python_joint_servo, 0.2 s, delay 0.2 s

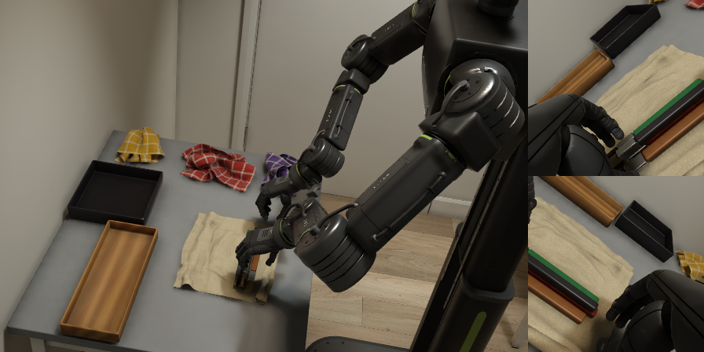R joints 32 31 -92 100 -5 -66 100, 372 -63 58, -3 10 -100, 100 -6 -3, 19, tips 13 25 104, 18 56 105, 4 57 105, -11 55 102, -23 57 92. L joints 44 35 -107 100 -5 -59 106, 385 87 60, 0 -8 -100, -100 6 0, 35, tips 13 -16 105, 18 -63 106, 4 -63 105, -11 -62 102, -23 -64 92. Torso joints 913. Base. Camera 336 1093 1111, 5 -78 -63, -98 -15 11
right.servo_j([0.551, 0.548, -1.603, 1.738, -0.093, -1.156, 1.743])
right.gripper.move(0.019)
right.move_thumb(0.013, 0.025, 0.104)
right.move_index(0.018, 0.056, 0.105)
right.move_middle(0.004, 0.057, 0.105)
right.move_ring(-0.011, 0.055, 0.102)
right.move_little(-0.023, 0.057, 0.092)
left.servo_j([0.773, 0.609, -1.867, 1.752, -0.083, -1.032, 1.850])
left.gripper.move(0.035)
left.move_thumb(0.013, -0.016, 0.105)
left.move_index(0.018, -0.063, 0.106)
left.move_middle(0.004, -0.063, 0.105)
left.move_ring(-0.011, -0.062, 0.102)
left.move_little(-0.023, -0.064, 0.092)
torso.move(0.913)
base.move(0.000, 0.000, 0.000)

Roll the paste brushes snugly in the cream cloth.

right.servo_j([0.533, 0.492, -1.606, 1.701, -0.096, -1.178, 1.742])
right.gripper.move(0.011)
right.move_thumb(0.013, 0.028, 0.104)
right.move_index(0.018, 0.052, 0.105)
right.move_middle(0.004, 0.055, 0.105)
right.move_ring(-0.011, 0.053, 0.102)
right.move_little(-0.023, 0.054, 0.092)
left.servo_j([0.761, 0.649, -1.876, 1.765, -0.071, -1.005, 1.845])
left.gripper.move(0.019)
left.move_thumb(0.013, -0.023, 0.105)
left.move_index(0.018, -0.053, 0.106)
left.move_middle(0.004, -0.055, 0.105)
left.move_ring(-0.011, -0.053, 0.102)
left.move_little(-0.023, -0.058, 0.092)
